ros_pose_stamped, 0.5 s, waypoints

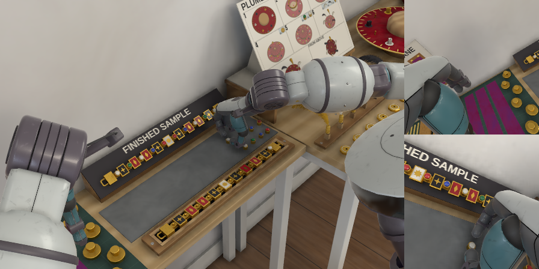R 762 -264 792, 2 11 -99, 98 -22 0, 12, tips 24 35 134, 26 80 135, 9 54 93. L 642 322 1079, 0 0 -100, -100 0 0, 119, tips 22 14 152, 30 -130 154, 6 -130 154. Base. Camera 72 514 1689, 55 -53 -64, -73 -69 -5
right_pose: {position: {x: 0.7620, y: -0.2640, z: 0.7920}, orientation: {x: -0.779, y: -0.625, z: -0.044, w: 0.035}}
right_gripper: {position: 0.0118}
right_thumb: {thumb_x: 0.0243, thumb_y: 0.0352, thumb_z: 0.1337}
right_index: {index_x: 0.0259, index_y: 0.0804, index_z: 0.1350}
right_middle: {middle_x: 0.0088, middle_y: 0.0543, middle_z: 0.0927}
left_pose: {position: {x: 0.6417, y: 0.3216, z: 1.0787}, orientation: {x: 0.707, y: -0.707, z: 0.000, w: 0.000}}
left_gripper: {position: 0.1190}
left_thumb: {thumb_x: 0.0215, thumb_y: 0.0136, thumb_z: 0.1519}
left_index: {index_x: 0.0299, index_y: -0.1296, index_z: 0.1536}
left_middle: {middle_x: 0.0058, middle_y: -0.1301, middle_z: 0.1545}
base: {forward: 0.0000, left: 0.0000, turn_left: 0.000}

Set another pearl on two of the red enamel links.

right_pose: {position: {x: 0.7637, y: -0.2644, z: 0.7785}, orientation: {x: -0.779, y: -0.624, z: -0.045, w: 0.035}}
right_gripper: {position: 0.0032}
right_thumb: {thumb_x: 0.0244, thumb_y: 0.0400, thumb_z: 0.1335}
right_index: {index_x: 0.0268, index_y: 0.0722, index_z: 0.1354}
right_middle: {middle_x: 0.0088, middle_y: 0.0543, middle_z: 0.0928}
left_pose: {position: {x: 0.6414, y: 0.3215, z: 1.0789}, orientation: {x: 0.707, y: -0.707, z: 0.000, w: 0.000}}
base: {forward: -0.0001, left: 0.0000, turn_left: 0.000}
